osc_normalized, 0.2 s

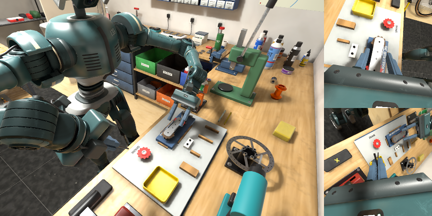R 430 -251 209, 1 57 -82, 21 80 56, 3. L 458 39 88, -1 -71 -70, -100 1 1, 46. Base. Camera 678 -404 557, -42 65 -64, 82 57 3

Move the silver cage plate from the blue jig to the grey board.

[0.000, 0.000, 0.000, 0.000, 0.000, 0.000, 0.99, -0.004, -0.026, -0.072, 0.000, 0.000, -0.007, 0.19, 0.000, 0.000, 0.000]
